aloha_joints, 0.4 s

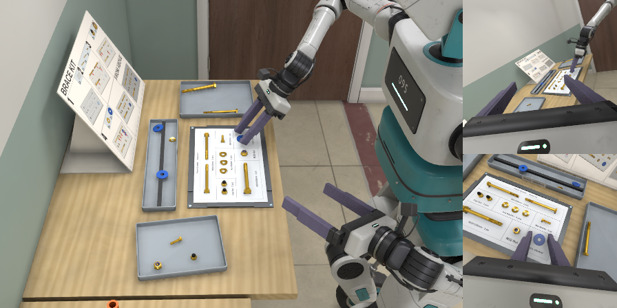R joints 75 77 -103 132 -145 51 63, 448 -278 23, 57 11 -81, 20 -98 0, 41. L joints -27 24 27 142 100 -57 110, 364 163 214, 60 -80 -7, -77 -55 -33, 128. Torso joints 333. Camera 619 926 1017, -9 -75 -66, -100 10 2
[-0.473, 0.423, 0.468, 2.470, 1.754, -0.998, 1.911, 1.00, 1.317, 1.343, -1.796, 2.297, -2.523, 0.897, 1.102, 0.32, 0.333]

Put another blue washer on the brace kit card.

[-0.473, 0.423, 0.468, 2.469, 1.754, -0.998, 1.911, 1.00, 1.347, 1.363, -1.769, 2.332, -2.467, 0.935, 1.077, 0.32, 0.333]
